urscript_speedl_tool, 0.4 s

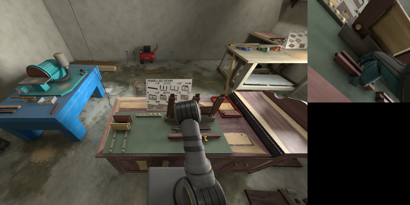R 222 773 476, 0 100 0, -1 0 100, 40, tips 12 13 105, 20 65 105, 5 65 105. Base. Head 0 45. Camera 806, 0 71 71, 100 0 0

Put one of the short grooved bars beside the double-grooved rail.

speedl(in_tool([0.001, 0.000, 0.003, 0.00, 0.00, 0.00]), a=5)
rq_move(153)
set_thumb([0.002, 0.015, 0.000])
set_index([-0.004, -0.011, 0.000])
set_middle([-0.005, -0.012, 0.000])
set_base([0.000, 0.000, 0.000])
set_head([0.00, 0.00])
